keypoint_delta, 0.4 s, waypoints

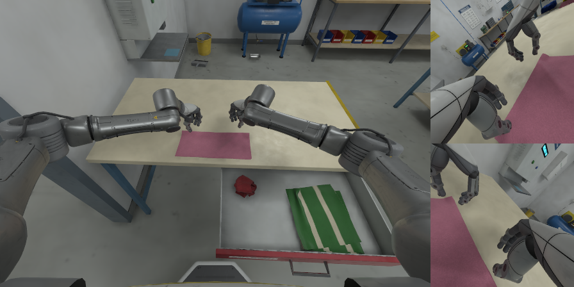R 102 589 616, 0 100 1, -44 -1 90, 32, tips 15 26 134, 25 75 135, 7 75 135, -11 75 132. L -100 588 586, 0 100 1, -52 1 -85, 32, tips 15 -27 134, 25 -75 135, 7 -75 136, -11 -75 131. Base. Head 0 50. Camera 1482, 0 77 64, 100 0 0

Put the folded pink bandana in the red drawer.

R466491484520499511477499487t500500500m500500500r500500500 L530491443482501512523501485t499500500i500499501 B500500500
